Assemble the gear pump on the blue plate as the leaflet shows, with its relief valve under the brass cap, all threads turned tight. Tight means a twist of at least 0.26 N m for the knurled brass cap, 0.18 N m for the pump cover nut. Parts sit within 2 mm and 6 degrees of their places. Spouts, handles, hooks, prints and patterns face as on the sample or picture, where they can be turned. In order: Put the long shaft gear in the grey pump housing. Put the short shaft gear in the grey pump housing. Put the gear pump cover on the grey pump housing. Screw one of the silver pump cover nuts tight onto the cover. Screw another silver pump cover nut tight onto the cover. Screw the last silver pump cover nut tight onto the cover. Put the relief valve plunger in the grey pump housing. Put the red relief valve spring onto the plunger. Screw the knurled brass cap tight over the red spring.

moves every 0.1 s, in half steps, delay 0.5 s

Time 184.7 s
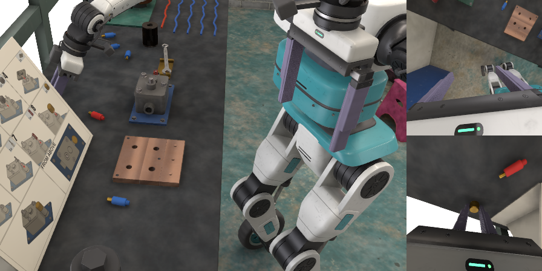C539 R405678497455588487527500404029e482612564 L547609398500600500456500590128e618562383

hold
R500490500
R502478501500498500500
R517468505500488500500e501482525
R536462512500478500500e507480552
R556460522500470500500e514478577
R575462529500462500500
R584466533501460498500
R588466535499460498500
R588468535501458498500
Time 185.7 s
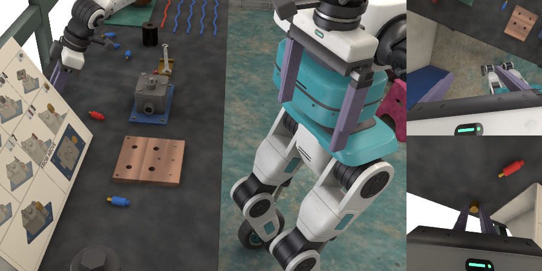C539 R408673497455588485533501406029e483609570 L547609398500600500456500590128e618561383

R588468535501458498500
R588470535501458498500
R590470535501458498500
R590470535501458498500
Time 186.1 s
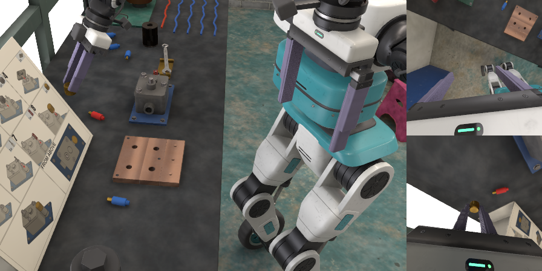C539 R424665504461588473558501419029e489606590 L547609398500600500456500590128e618562383

R590470535501460498500
R590472535501460498500
R588480535501460498500
R576500531501464498500
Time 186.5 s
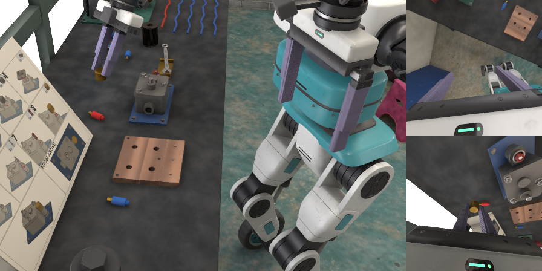C539 R444658512471588462581501441029e499604606 L547609398500600500456500590128e618562383

R560518525501470498500
R534524513501478498500
R513520506501488498500
R502512501501494498500
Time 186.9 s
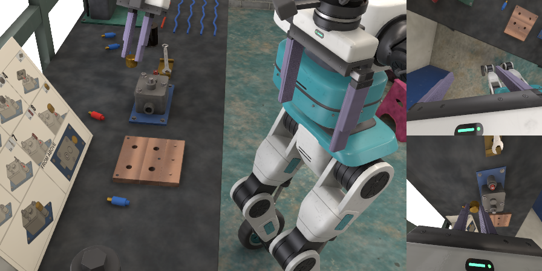C539 R464651520484588455595501468029e510603617 L547609398500600500456500590128e618562383

R500504500
hold
hold
R498504499
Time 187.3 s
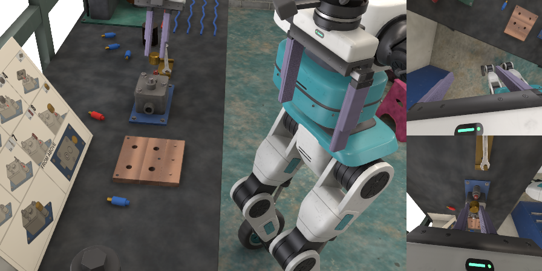C539 R474655525494588453599500487029e516604621 L547609398500600500456500590128e618562383

R498512499
R498516499
R499518502
R499520502
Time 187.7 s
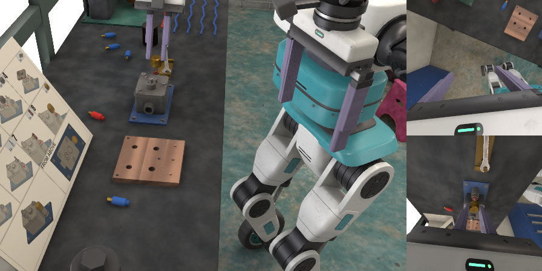C539 R475656525495588453599500489029e515604621 L547609398500600500456500590128e618562383

R500520500
R500518500
R500512500
R500508500
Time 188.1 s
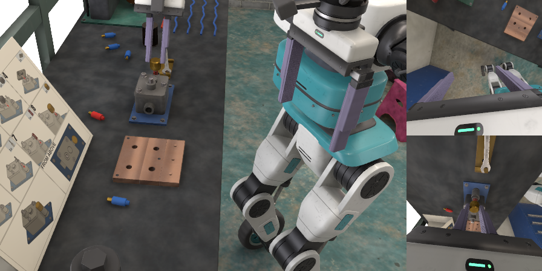C539 R474659525495588454599500489029e515604621 L547609398500600500456500590128e618562383

R500508500
R500508500
hold
hold
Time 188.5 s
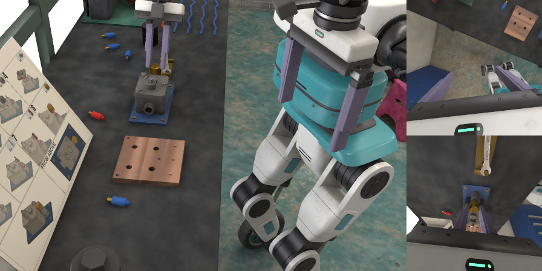C539 R474663525495588453599500489029e516605621 L547609398500600500456500590128e618562383

R498502499500502500510
R498502499500502500509
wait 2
R500500500504476501500
R500500500512434501500e449498465
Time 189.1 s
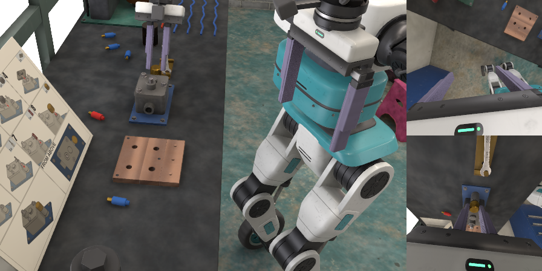C539 R475664525495588453599500489029e516605621 L547609398500600500456500590128e618562383

R500500500518404503500
R500500500517396505500
R502500499516396509500e432500430
R502498501513396514500
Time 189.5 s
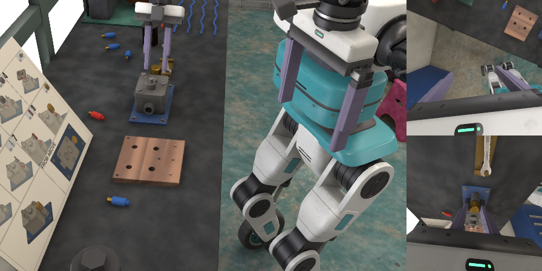C539 R474664525496589454600500491038e514605620 L547609398500600500456500590128e618562383

R500498500510396515500
R500500500508398517500
R500500500505398520500e475490462
R500500500501396519500
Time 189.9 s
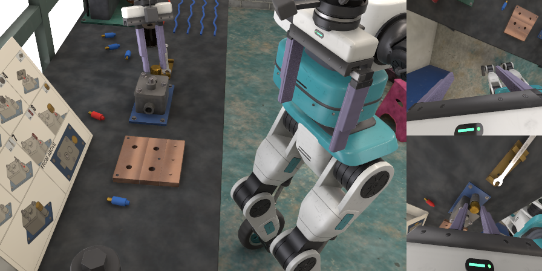C539 R474664525521593471582500558038e499605606 L547609398500600500456500590128e618562383

R500500500497396518500
R499500502493398517500
R499500502489398516500
R500500500488396513500e512498524
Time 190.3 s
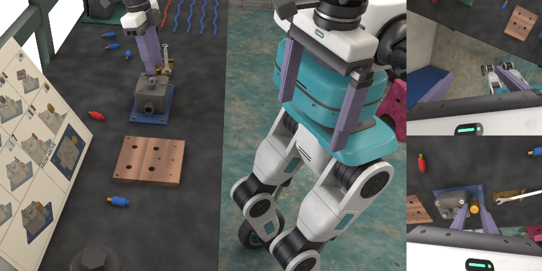C539 R474664525522598496516500599038e491604594 L547609398500600500456500590128e618562383

R500500500489420509462
R500500500495462503500
R500500500
hold
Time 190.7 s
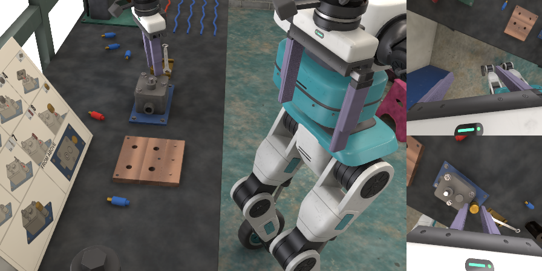C539 R474664525507600505440500580038e491604594 L547609398500600500456500590128e618562383

hold
hold
R498500499500528500500
R498500499499574502500
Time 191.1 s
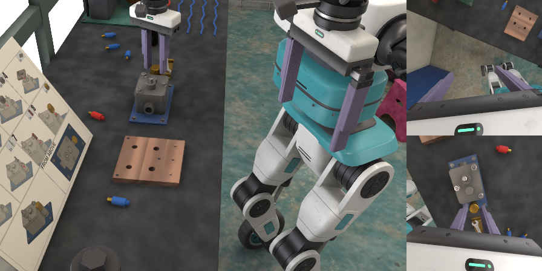C539 R474664525500600500410500544038e493604597 L547609398500600500456500590128e618562383

R498500499499604502500
R498500499500614500500e499494502
R498500499500616500500
R498500499500616500500
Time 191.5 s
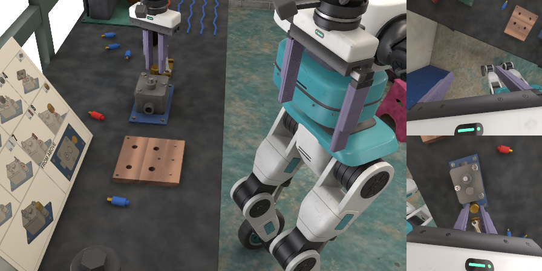C539 R475664525500600500412500547029e493604597 L547609398500600500456500590128e618562383

R498500499500614500500
R498500499500614500500
R498500499500616500500e500494500 Le499500502
R498500499500616500500
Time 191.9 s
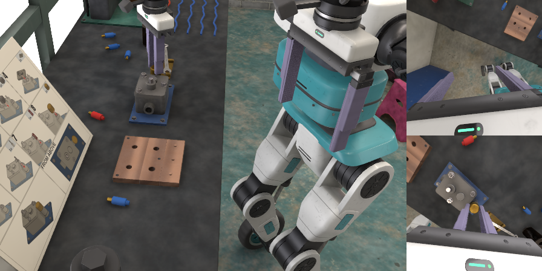C539 R475664525500600500471500596029e493603597 L547609398500600500456500590128e618561383

R498500499500614500500
R500500500500614500500
R500500500500616500500
R498500499500616500500e499494498
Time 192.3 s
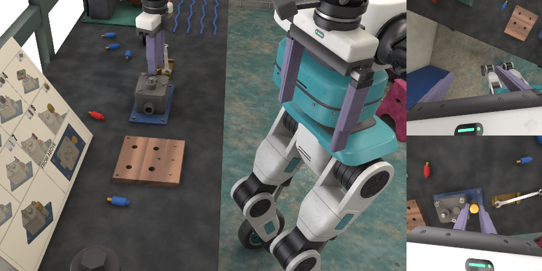C539 R475664525500600500555500584029e493603597 L547609398500600500456500590128e618561383

R498500499500614500500
R498500499500614500500
R500500500500616500500
R500500500500616500500
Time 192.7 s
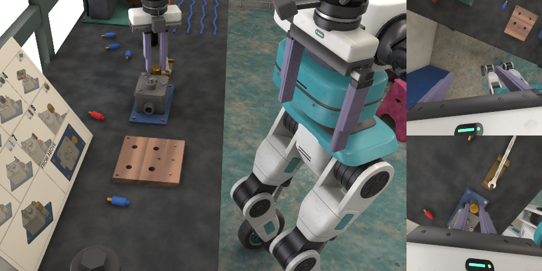C539 R475664525500600500599500511029e493604598 L547609398500600500456500590128e618561383

R500500500500614500500e500494500 Le499500502
R498500499500614500500
R498500499500616500500
R498500499500616500500
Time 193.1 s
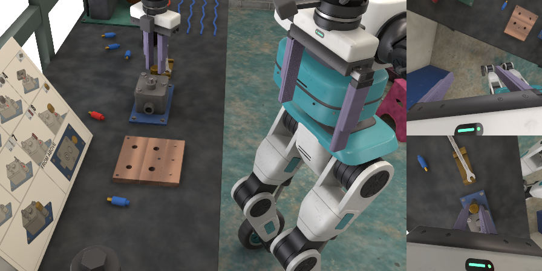C539 R475664525500600500572500430029e493603597 L547609398500600500456500590128e618561383

R500500500500616500500
R500500500500614500500e500494500 Le499500502
R498500499500614500500 Le499508498
R498500499500616500500
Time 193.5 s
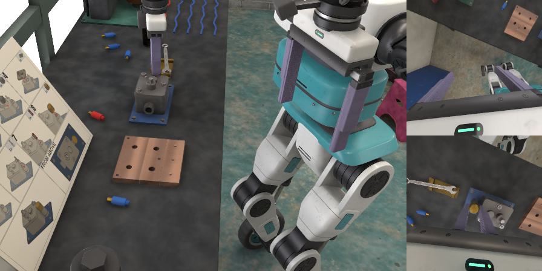C539 R475664525500600500492500400029e493603597 L547609398500600500456500590128e619561383

R498500499500590500500
R498500499500542500500
hold
hold
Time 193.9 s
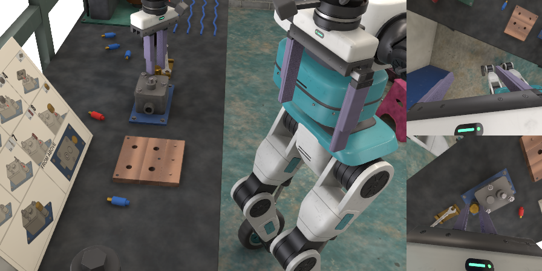C539 R475664525500600500418500443029e493602597 L547609398500600500456500590128e618562383

R498500499500500500510
R498500499500500500507
hold
R500500500
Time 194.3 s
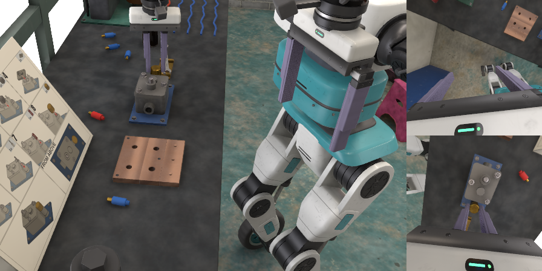C539 R475664525500600500400500491029e493602597 L547609398500600500456500590128e618562383

R502500501500490500500
R500500500500450500500
R500500500500408500500
R500500500500388500500e501494498
R500500500500386500500
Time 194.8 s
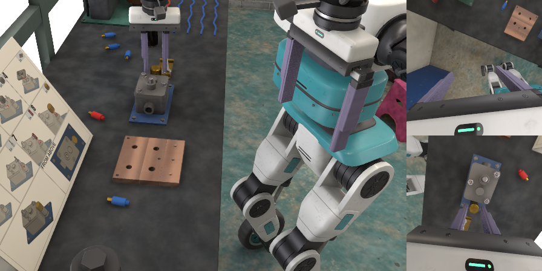C539 R474664525500600500400500492036e493602597 L547609398500600500456500590128e618562383

R500500500500386500500
R500500500500384500500
R500500500500384500500
R500500500500386500500
